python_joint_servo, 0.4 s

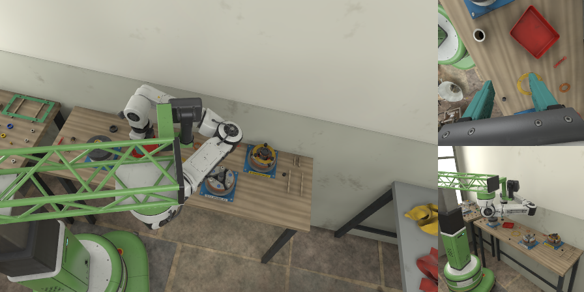R joints -38 80 -82 121 -94 103 7, 293 350 184, 2 -1 -100, 49 87 0, 61. Torso joints 418. Base. Camera 374 -378 1313, 16 52 -84, 98 -15 10
arm.servo_j([-0.658, 1.403, -1.425, 2.107, -1.637, 1.800, 0.121])
arm.gripper.move(0.061)
torso.move(0.418)
base.move(0.000, 0.000, 0.000)

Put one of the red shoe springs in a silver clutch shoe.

arm.servo_j([-0.684, 1.407, -1.424, 2.099, -1.640, 1.789, 0.139])
